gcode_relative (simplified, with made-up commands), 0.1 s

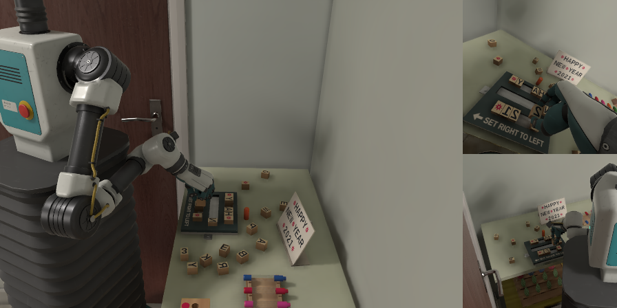R 199 -331 904, 16 7 -98, 40 -92 0, 12, tips 15 28 124, 15 65 125, 7 45 63, -10 42 56, -22 42 51. Base. Camera -671 -852 1583, 80 39 -46, 45 -89 2

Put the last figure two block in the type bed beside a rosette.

G91 G1 X-1.0 Y1.8 Z-4.9 A0.0 B0.0 C0.0 S0.0
